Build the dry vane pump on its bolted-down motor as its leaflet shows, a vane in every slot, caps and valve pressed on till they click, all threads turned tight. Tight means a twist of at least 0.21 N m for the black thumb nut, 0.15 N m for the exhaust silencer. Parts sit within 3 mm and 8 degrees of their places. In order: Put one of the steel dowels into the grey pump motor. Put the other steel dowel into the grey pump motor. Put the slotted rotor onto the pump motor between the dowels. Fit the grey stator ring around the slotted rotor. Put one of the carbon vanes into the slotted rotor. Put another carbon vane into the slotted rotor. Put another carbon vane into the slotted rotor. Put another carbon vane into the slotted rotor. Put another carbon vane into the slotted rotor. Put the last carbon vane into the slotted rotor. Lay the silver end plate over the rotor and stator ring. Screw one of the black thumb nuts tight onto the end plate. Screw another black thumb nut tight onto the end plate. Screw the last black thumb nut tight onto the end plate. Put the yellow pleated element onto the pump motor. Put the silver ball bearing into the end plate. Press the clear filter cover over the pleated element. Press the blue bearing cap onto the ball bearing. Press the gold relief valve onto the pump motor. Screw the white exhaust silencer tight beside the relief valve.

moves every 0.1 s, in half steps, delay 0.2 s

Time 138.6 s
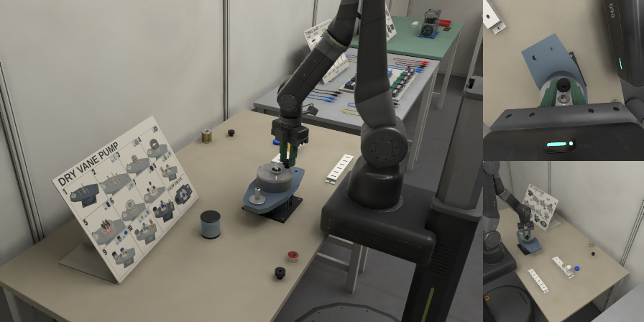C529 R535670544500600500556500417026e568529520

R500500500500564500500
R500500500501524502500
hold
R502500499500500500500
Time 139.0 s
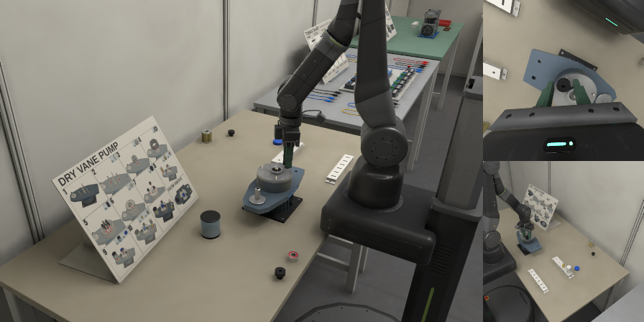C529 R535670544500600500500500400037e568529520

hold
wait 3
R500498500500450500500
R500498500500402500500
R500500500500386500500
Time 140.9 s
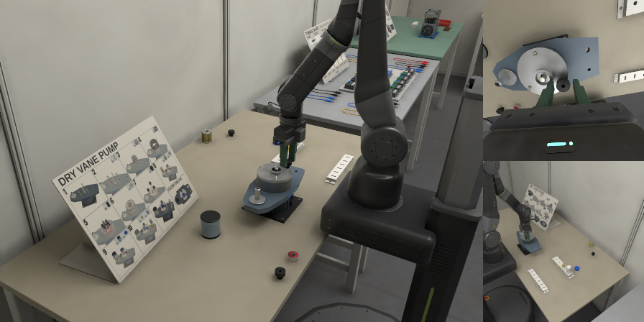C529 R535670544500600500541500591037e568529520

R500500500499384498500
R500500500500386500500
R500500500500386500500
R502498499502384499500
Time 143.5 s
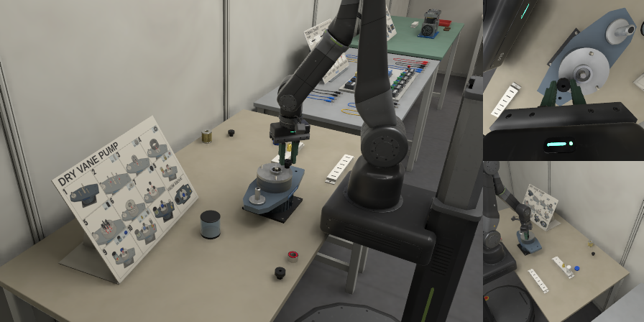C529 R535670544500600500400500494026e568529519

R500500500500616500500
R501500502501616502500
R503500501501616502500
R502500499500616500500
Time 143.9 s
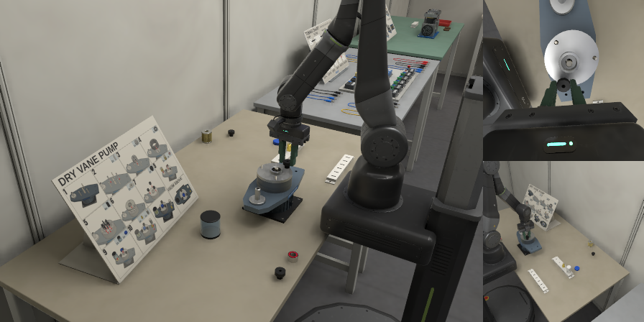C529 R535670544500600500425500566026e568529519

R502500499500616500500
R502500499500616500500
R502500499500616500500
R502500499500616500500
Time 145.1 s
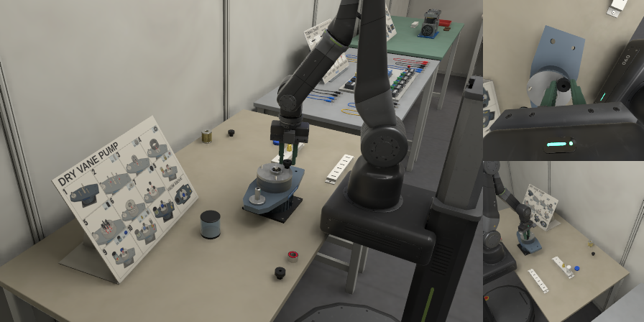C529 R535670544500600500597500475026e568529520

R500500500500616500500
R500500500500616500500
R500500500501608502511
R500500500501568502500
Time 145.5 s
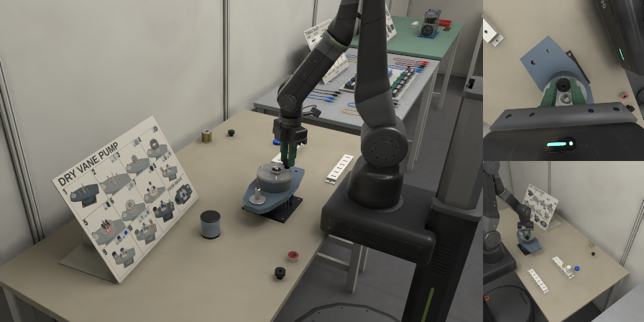C529 R535670544500600500530500405026e568529520

R500500500500526500500
hold
hold
hold
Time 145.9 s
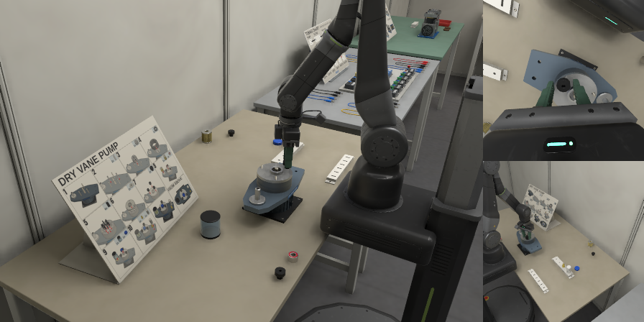C529 R535670544500600500500500400037e568529520

hold
R502500499500454500500
R502500499500408500500
R500500500500394500500
R500500500500392500500
R500500500500392500500
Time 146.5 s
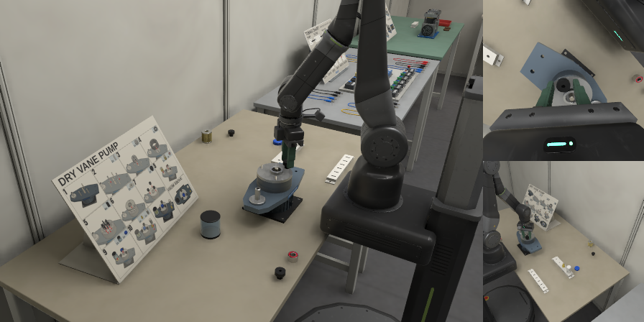C529 R535670544500600500534500406037e568529519

R500498500500392500500
R500498500500392500500
R502500499500392500500
R502500499500392500500
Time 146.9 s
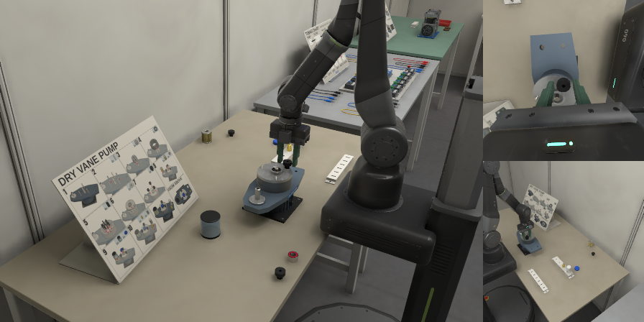C529 R535670544500600500596500471037e568529519

R500500500500394500500
R501500502500394500500
R503500501500392500500
R502500499500392500500
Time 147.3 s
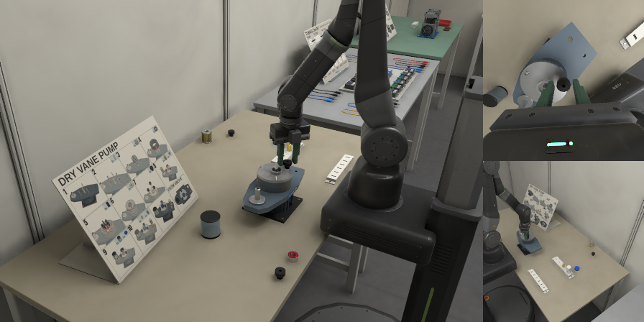C529 R535670544500600500586500551037e568529520

R500498500502392499500
R500498500502392499500
R502500499500392500500
R500500500500392500500
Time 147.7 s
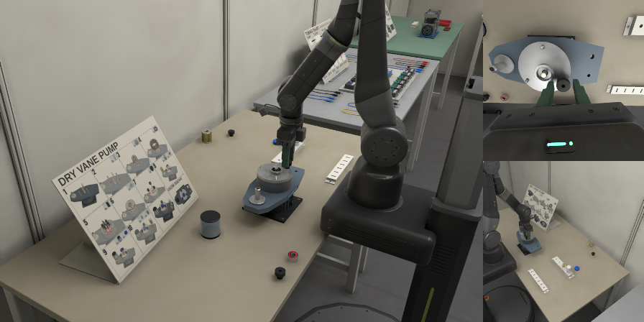C529 R535670544500600500530500595037e568529520

R500500500500394500500
R500500500500394500500
R502500499500392500500
R502500499500392500500
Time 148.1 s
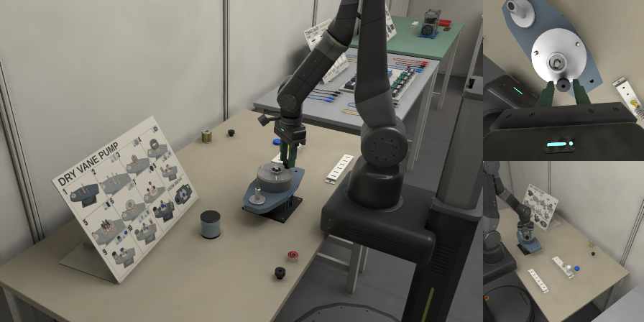C529 R535670544500600500441500581037e568529520

R500500500500392500500
R500498500501392502500
R500498500501392502500
R502500499502392499500
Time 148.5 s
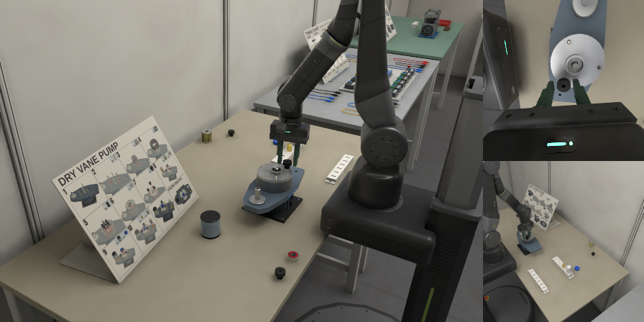C529 R535670544500600500401500511037e568529520

R500500500502392499500
R500500500500394500500
R503500501500400500478
R503500501500436500500
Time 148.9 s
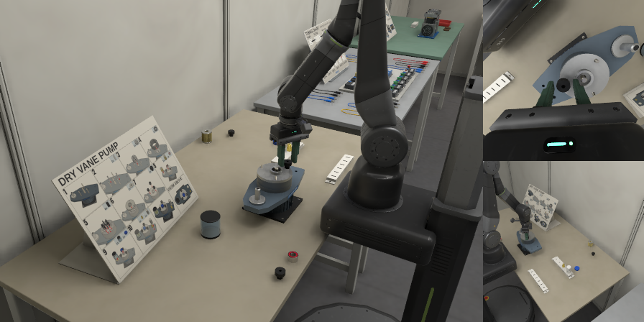C529 R535670544500600500419500442037e568529519

R500498500500476500500
hold
hold
hold
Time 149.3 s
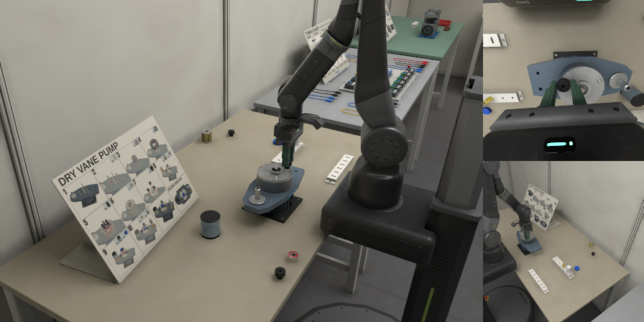C529 R535670544500600500456500410027e568529520

hold
R500500500500546500500
R500500500500592500500
R500500500500606500500
R500500500500608500500
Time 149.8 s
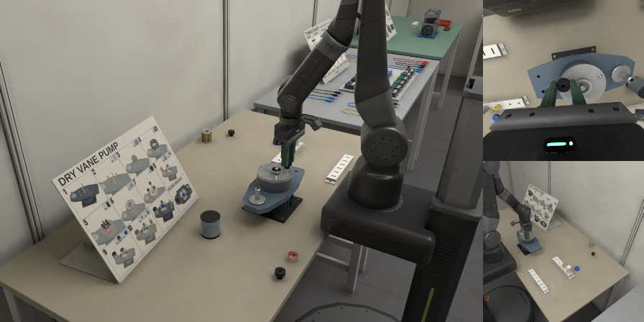C529 R535670544500600500436500424026e568529520

R500500500500608500500
R500500500501608502500
R500500500501608502500
R500500500498608501500
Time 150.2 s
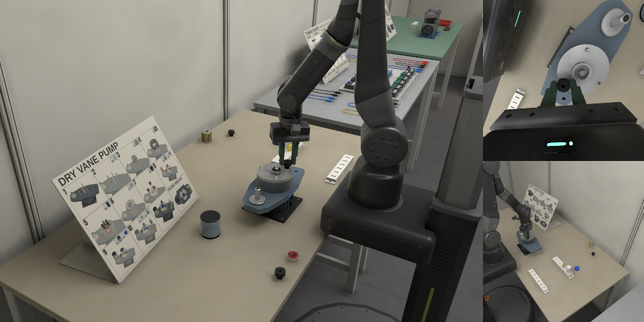C529 R535670544500600500400500496026e568529520

R500500500499608503500
R502500499501608502500
R502500499500608500500
R502500499500608500500
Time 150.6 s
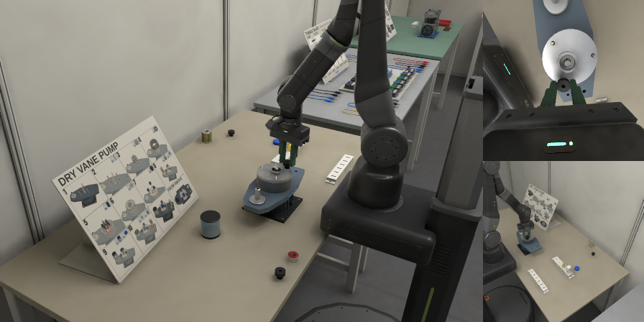C529 R535670544500600500437500578026e568529520

R502500499500608500500
R502500499500608500500
R502500499500608500500
R502500499500608500500
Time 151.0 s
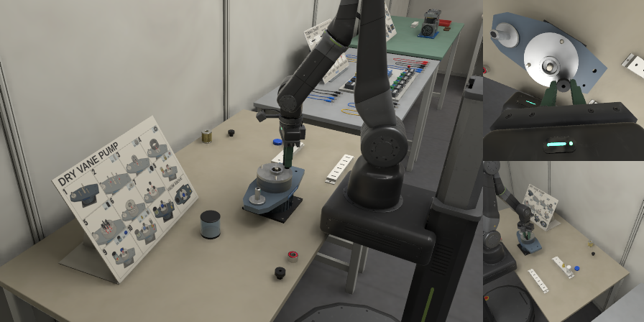C529 R535670544500600500516500599026e568529520

R502500499500608500500
R502500499500608500500
R502500499498608501500
R502500499498608501500
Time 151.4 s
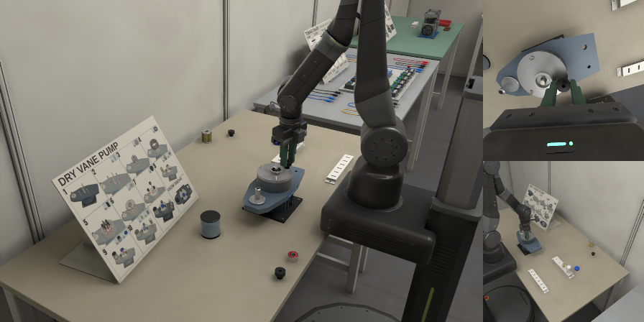C529 R535670544500600500577500563026e568529520

R502500499500608500500
R502500499500608500500
R502500499500608500500
R500500500501606502500
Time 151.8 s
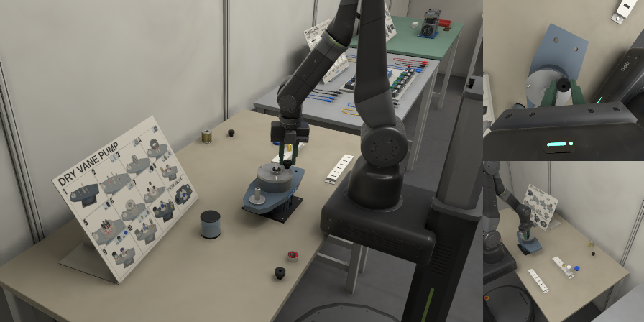C529 R535670544500600500599500486026e568529520

R500500500501606502500
R500500500500608500500
R500500500500608500500
R500500500501600502511
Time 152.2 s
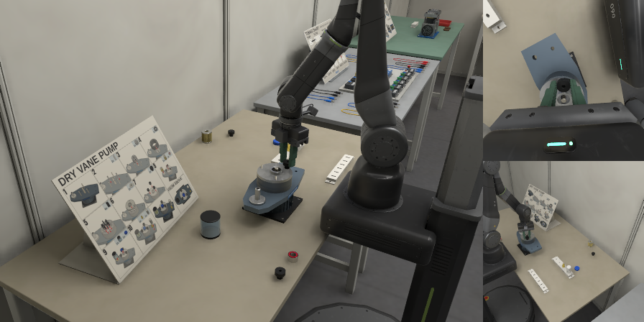C529 R535670544500600500548500412026e568529520

R500500500501564502500
R500500500500524500500
R500500500500506500500
hold
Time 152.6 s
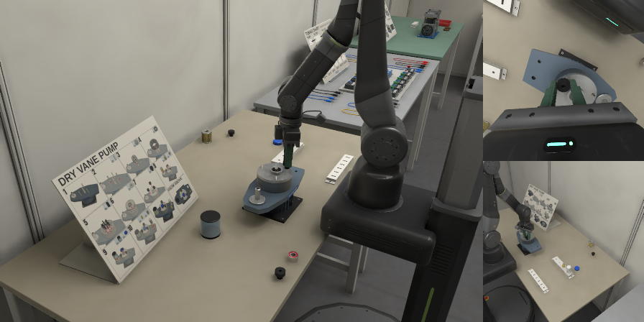C529 R535670544500600500500500400026e568529520

hold
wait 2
R502500499500450500500
R502500499500402500500
R500498500500386500500
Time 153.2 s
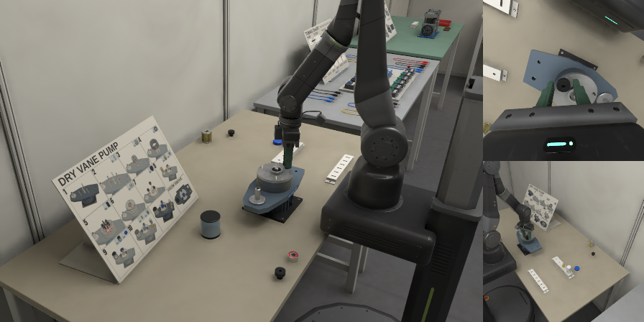C529 R535671544500600500515500401037e568529520

R500498500500384500500
R500500500500386500500
R502500499500386500500
R500500500500384500500
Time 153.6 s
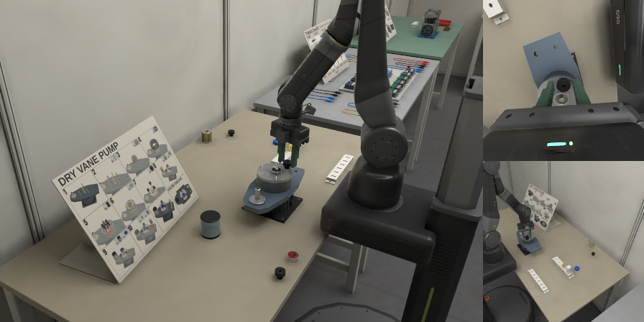C529 R535670544500600500586500448037e568529520

R500500500500384500500
R500498500500386500500
R502498499500386500500
R503500501500386500500
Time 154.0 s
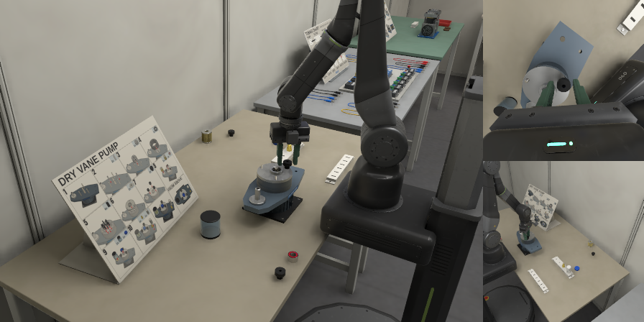C529 R535670544500600500594500534037e568529520

R503500501500384500500
R500500500500384500500
R500500500503386501500
R500498500503386501500
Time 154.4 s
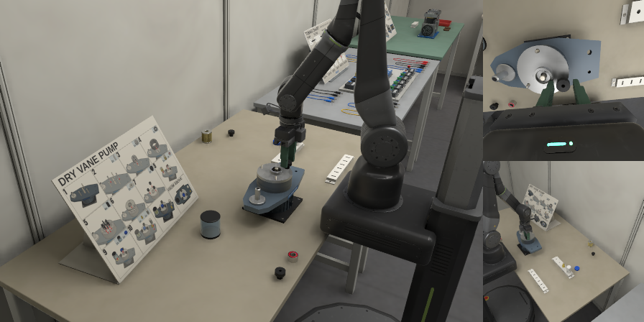C529 R535670544500600500533500594037e568529520

R502498499500384500500
R500500500500384500500
R500500500500394500478
R500500500502432499500
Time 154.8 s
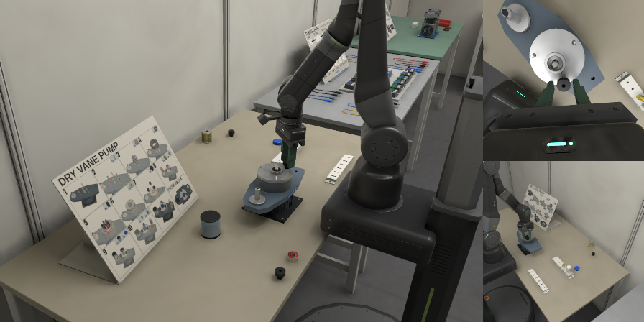C529 R535670544499600500448500585037e568529520

R502500499502474499500
R502500499
hold
hold
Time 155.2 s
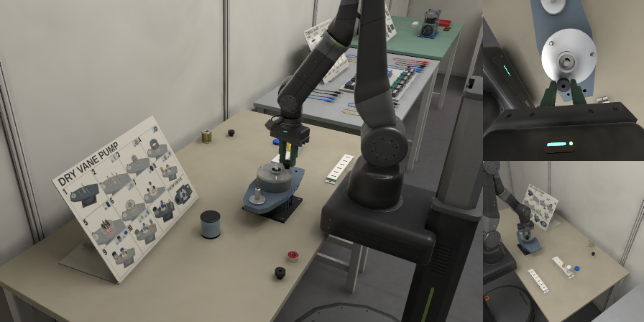C529 R535670544500600500424499565027e568529520

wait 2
R502498499498548501500
R502498499498596501500
R502498499500612500500
R502500499500612500500
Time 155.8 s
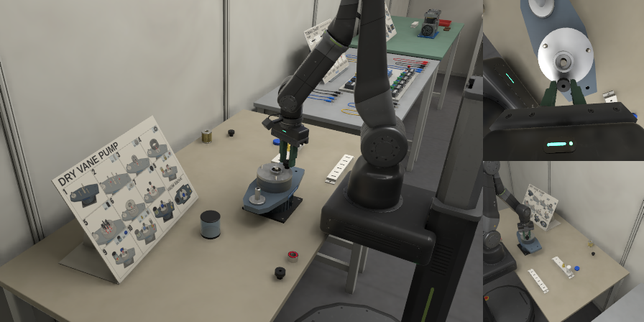C529 R535670544499600500452500588027e568529520

R502500499498612501500
R502500499498614501500
R502500499498614501500
R502500499498604501500
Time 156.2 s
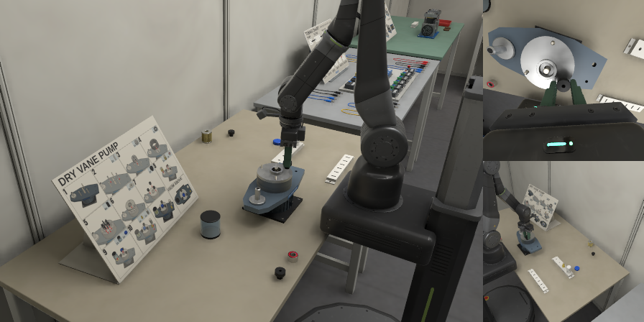C529 R535670544500600501537500593027e568529520

R502500499498564501500
R502500499498522501500
hold
hold
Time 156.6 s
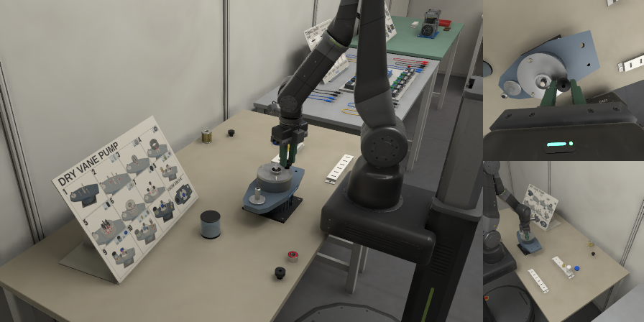C529 R535670544500600501577500564027e568529520

R502498499498518501500
R502498499498536501500
R502498499500542500500
R502498499500542500500
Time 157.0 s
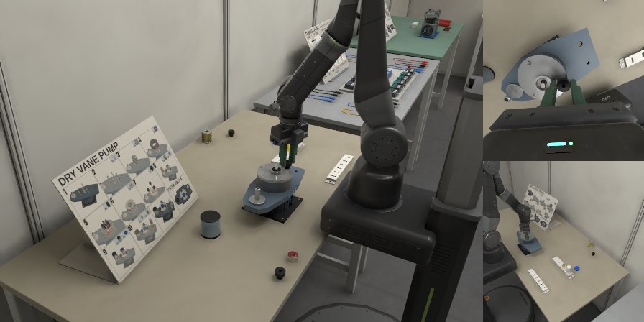C529 R535670544500600500585500553027e568529520

R502498499500544500500
R502498499500544500500
R502498499500542500500
R502498499500540500500
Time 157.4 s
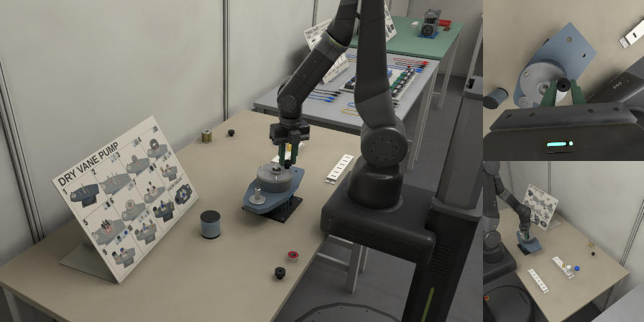C529 R535670544500600500596500526027e568529520

R502500499500488500500
hold
hold
hold
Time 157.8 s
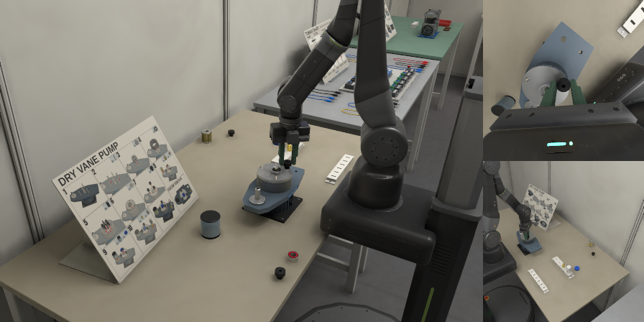C529 R535670544500600500598500520027e568529520

hold
R502500499500520500500
R502500499500540500500
R502500499500548500500
R502500499500550500500
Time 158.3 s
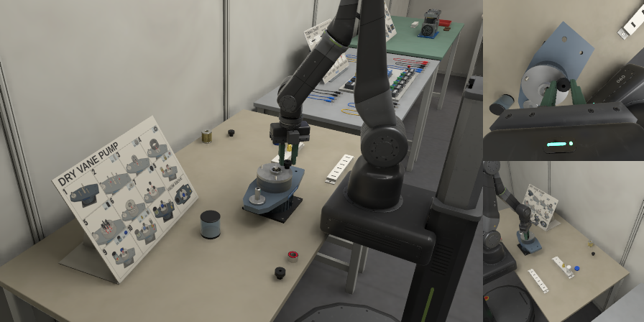C529 R535670544500600500599500510026e568529520

R502500499500550500500
R501500502500550500500
R501500502500550500500
R502498499500546500500
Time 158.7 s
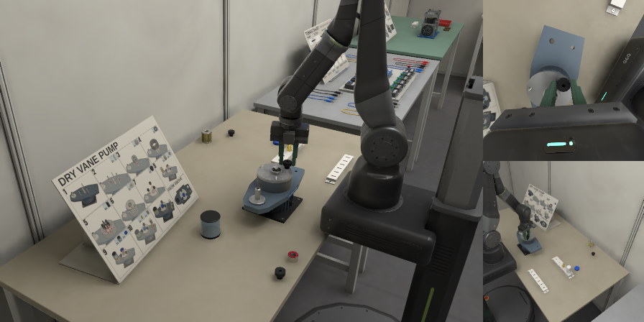C529 R535671544500600500597500475027e567529520

R502498499500528500500
R502500499500510500500
hold
hold
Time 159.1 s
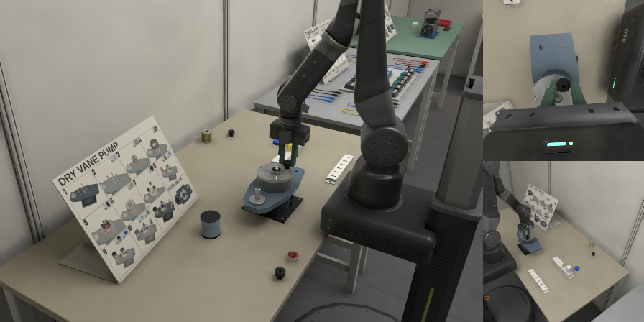C529 R535670544500600500587500451026e568529520

R502500499500502500511
hold
hold
hold
R500498500
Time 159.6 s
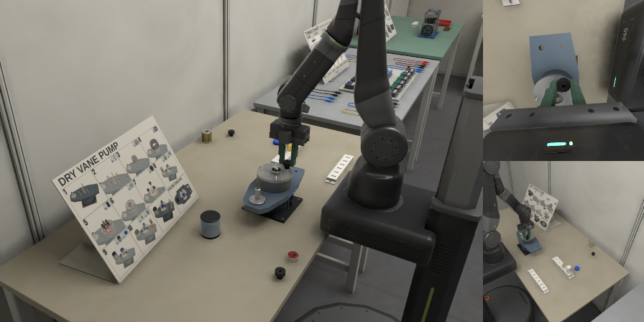C529 R535671544500600500587500450036e568529520

hold
R500488500
R499466498
R499460479500492500500
